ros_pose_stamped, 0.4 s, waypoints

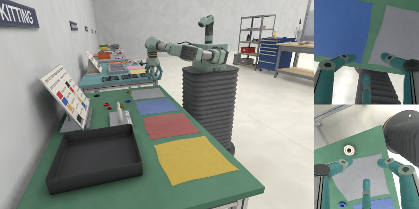R 478 -133 131, 0 0 -100, -66 75 0, 56, tips 0 -41 147, 29 17 147, -29 17 147. L 528 164 159, 0 0 -100, 66 -75 0, 56, tips 0 41 147, 29 -17 147, -29 -17 147. Base. Camera 818 1464 481, -21 -91 -37, -97 24 -5
right_pose: {position: {x: 0.4783, y: -0.1335, z: 0.1306}, orientation: {x: 0.351, y: -0.937, z: -0.001, w: 0.002}}
right_gripper: {position: 0.0563}
right_thumb: {thumb_x: 0.0000, thumb_y: -0.0410, thumb_z: 0.1468}
right_index: {index_x: 0.0292, index_y: 0.0168, index_z: 0.1469}
right_middle: {middle_x: -0.0292, middle_y: 0.0168, middle_z: 0.1469}
left_pose: {position: {x: 0.5279, y: 0.1638, z: 0.1592}, orientation: {x: 0.936, y: 0.352, z: 0.000, w: 0.000}}
left_gripper: {position: 0.0561}
left_thumb: {thumb_x: 0.0000, thumb_y: 0.0413, thumb_z: 0.1471}
left_index: {index_x: 0.0289, index_y: -0.0168, index_z: 0.1470}
left_middle: {middle_x: -0.0289, middle_y: -0.0168, middle_z: 0.1470}
base: {forward: 0.0000, left: 0.0000, turn_left: 0.000}

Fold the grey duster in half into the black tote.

right_pose: {position: {x: 0.5025, y: -0.1177, z: 0.1156}, orientation: {x: 0.485, y: -0.874, z: -0.001, w: -0.001}}
right_gripper: {position: 0.0468}
right_thumb: {thumb_x: 0.0000, thumb_y: -0.0321, thumb_z: 0.1463}
right_index: {index_x: 0.0272, index_y: 0.0163, index_z: 0.1469}
right_middle: {middle_x: -0.0272, middle_y: 0.0163, middle_z: 0.1469}
left_pose: {position: {x: 0.5369, y: 0.1394, z: 0.1337}, orientation: {x: 0.873, y: 0.487, z: 0.002, w: -0.002}}
left_gripper: {position: 0.0422}
left_thumb: {thumb_x: 0.0000, thumb_y: 0.0293, thumb_z: 0.1458}
left_index: {index_x: 0.0228, index_y: -0.0133, index_z: 0.1450}
left_middle: {middle_x: -0.0228, middle_y: -0.0132, middle_z: 0.1450}
